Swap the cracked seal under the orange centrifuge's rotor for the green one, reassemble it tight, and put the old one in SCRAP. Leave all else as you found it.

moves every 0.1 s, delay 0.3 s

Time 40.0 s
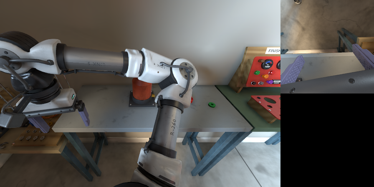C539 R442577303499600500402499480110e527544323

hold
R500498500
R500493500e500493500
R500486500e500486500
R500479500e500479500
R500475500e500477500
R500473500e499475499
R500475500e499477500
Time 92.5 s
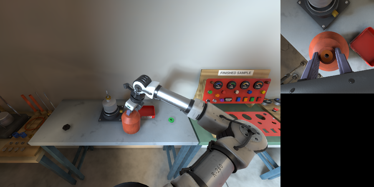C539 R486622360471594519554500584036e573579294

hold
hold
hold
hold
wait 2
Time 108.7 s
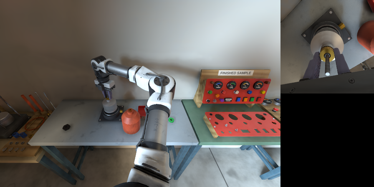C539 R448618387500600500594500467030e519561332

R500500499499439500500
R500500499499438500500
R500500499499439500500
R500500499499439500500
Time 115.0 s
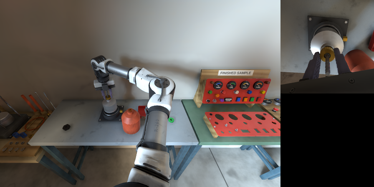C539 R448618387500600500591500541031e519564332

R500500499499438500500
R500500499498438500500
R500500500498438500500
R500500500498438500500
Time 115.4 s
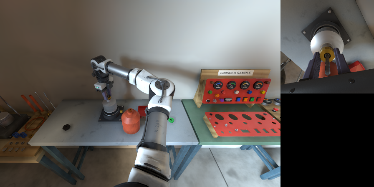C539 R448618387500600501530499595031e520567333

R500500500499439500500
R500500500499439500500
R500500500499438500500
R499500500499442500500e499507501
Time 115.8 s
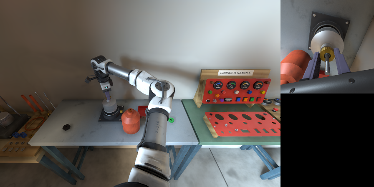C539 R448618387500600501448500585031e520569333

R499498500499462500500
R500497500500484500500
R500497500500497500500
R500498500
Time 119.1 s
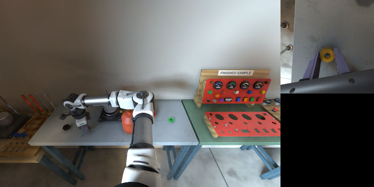C539 R416655353500600499454501589031e504583337

hold
hold
R500501501
R500500501500500500513
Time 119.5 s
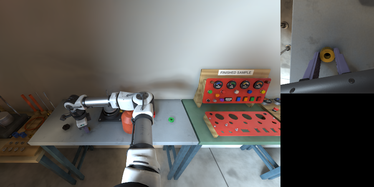C538 R416656353500600499454501589031e504585337

hold
hold
hold
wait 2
R500492500
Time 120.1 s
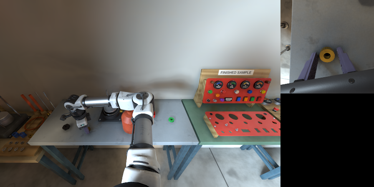C539 R416656353500600499454501589044e504584337

R501484500500502501540
R503474499499509504540
R506469499497519509540
R508469500496532515540
R510473501497541519540
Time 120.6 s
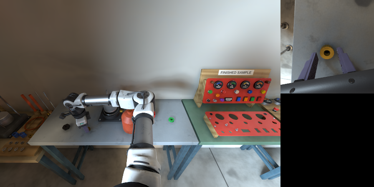C539 R416652353499600499456500590044e504583337

R512477503499546521540
R514479506503547522529
R516481509506547522500
R519483511509547520500
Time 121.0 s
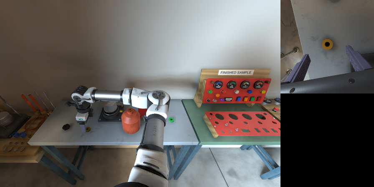C539 R420640353478597501500499600088e518581334

R521485514513547518500
R523488516516547516500
R524490518518547513500e499530499
R526492521520547510500e484532507
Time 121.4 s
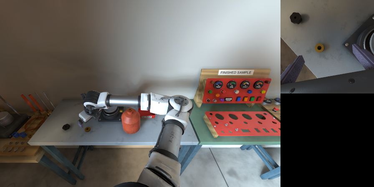C539 R427632357460586531561499579110e538582327

R527497525522546507500e469517514
R528501528522544503500e461486520
R525507533517534500500e463471518
R520513538511523499500e471468513
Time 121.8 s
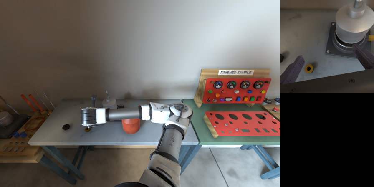C539 R437629364481567572596500526110e540591325

R515520540505512499500e481471507
R510521538e491483503
R506516530e496492501
R503512520e500503500
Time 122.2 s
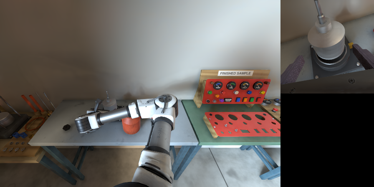C539 R446634377513551585599500485110e527584332

R501506510e501501500
Re500501500
hold
hold
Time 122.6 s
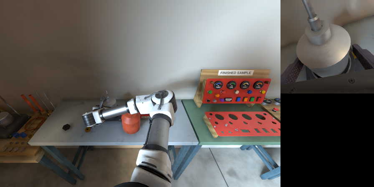C539 R448639388515550585599500483110e524579333

hold
hold
R501500500500500500468
hold
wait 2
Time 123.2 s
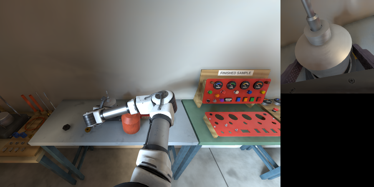C539 R448640389515550585599500483110e524580333

hold
hold
hold
hold
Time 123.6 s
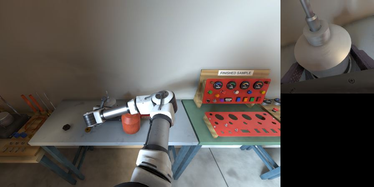C539 R448640389515550585599500483090e525580333

R500493500
R500484500
R500467501
R500452500501500500500
R500443500
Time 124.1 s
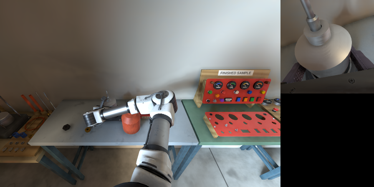C539 R448639389515551585599500483089e525579332

R500441500
R500440501e505467492
R500441501e502469492
R497446501e500472493
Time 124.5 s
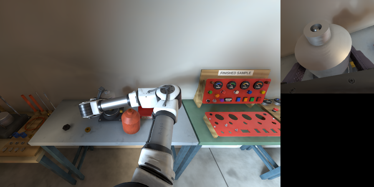C539 R448620389514551585599500483089e527571331

R493456500
R481473500
R468489500
R457507501
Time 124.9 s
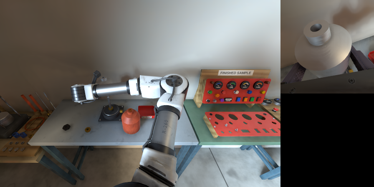C539 R448598389514551585599500483089e528559328

R452521501
R452531500
R454536499
R459541499
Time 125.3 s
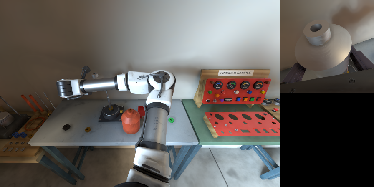C539 R435596389515551585599500483089e518557331

R463544500
R467548500
R471550499
R476553499
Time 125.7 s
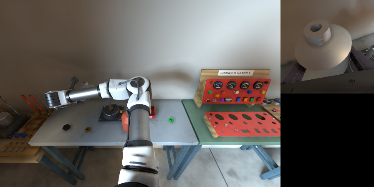C539 R417611389515551585599500483089e499566335

R481554499
R486555499e478528497
R491553499e478516496
R495543500e483510496
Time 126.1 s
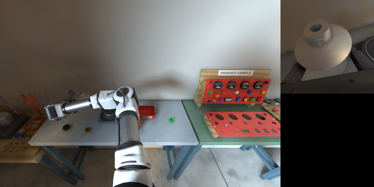C539 R406632389515551585598500483089e486578336

R499531500e488509497
R501520499e496510499
R500512499
hold
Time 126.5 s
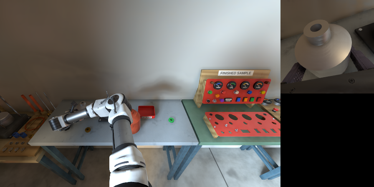C539 R402652389515551585598500483089e477587335

R500502499
hold
hold
R500501499
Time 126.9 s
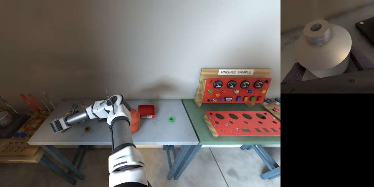C539 R402654390515550585599500483089e476588335

R500500499500500500521
hold
hold
R500500500
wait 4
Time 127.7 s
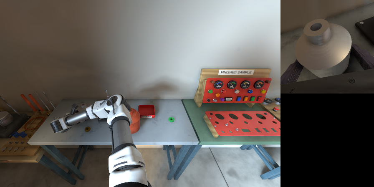C539 R402654389515550585599500483110e476588335

R499496494
R498492486
R496483472
R496477462500500500460e496481500
R502471456500500500460
R514469458500500499460e503459499
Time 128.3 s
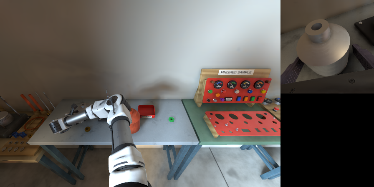C539 R402652387515550585599500483110e476587335

R531472468e518459501
R544476480500501500460e526453499
R554483493500501500465e541463500
R558488504e547468498
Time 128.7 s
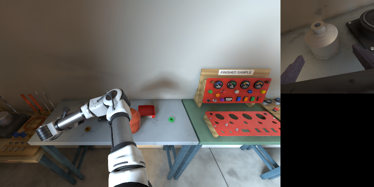C539 R403642371514550585599500484107e477577335

R559495514e556483499
R557500521499501500500e556491497
R552506528e552498496
R546510533
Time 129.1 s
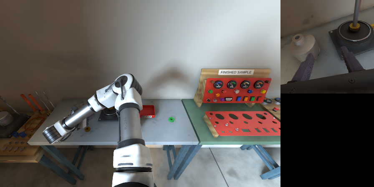C539 R422634366514550586599500484058e491562335

R532514535
R519517534
R508515528
R504512519
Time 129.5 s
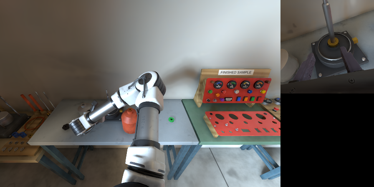C539 R443636377515550585599500483058e511560333

R501505509
hold
R500500500
hold
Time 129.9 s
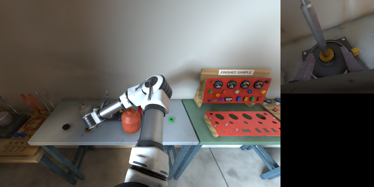C539 R448642388515550585599500483058e515563333

hold
R499501500
R499502500500500500467
hold
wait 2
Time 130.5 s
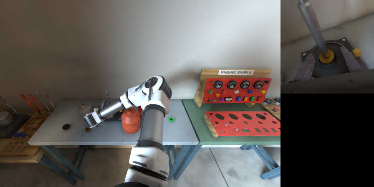C539 R448642389515550585599500483058e515564333

hold
hold
hold
hold
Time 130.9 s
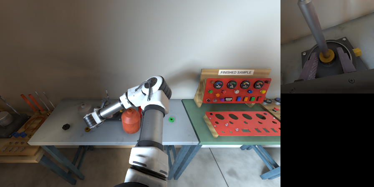C539 R448643389514550585599500483037e515564333

R500497500
R500493500
R500488500
R500482500e501485496
R500472500
R500462500
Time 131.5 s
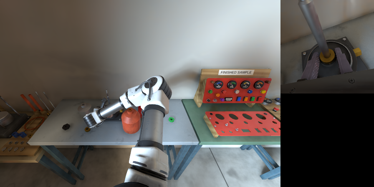C539 R448643388515551585599500483036e515564333

R499450500e512478491
R499439499e517484490
R499435499e521491491
R499436499e520497492
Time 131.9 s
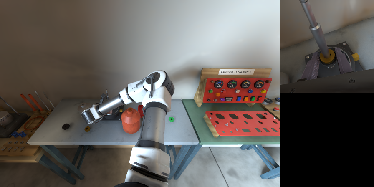C539 R448633388514551585599500483036e517557331

R500435499e516496493
R501438498e512497494
R507455499500501500500e512499495
R514468498500503500500e512496493
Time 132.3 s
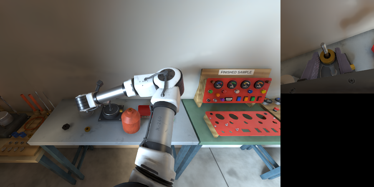C539 R448611389515551585599500483036e525553327

R529478494500507500500
R541485488500510500500
R552498485500512500500
R555508485500513500500
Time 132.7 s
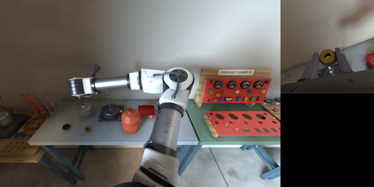C539 R451591388516550585598500481036e530552325

R556517485500513500500
R555521485500512500500
R554525485500511499500
R552527485499511499500e526506481
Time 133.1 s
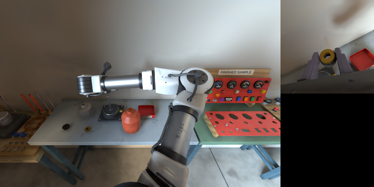C539 R469588383528550582594500467036e541550318

R550529485499511500500e524501479
R549530485500510500500e523503479
R548532485500510500500e524509480
R547534486500510500500e522514482
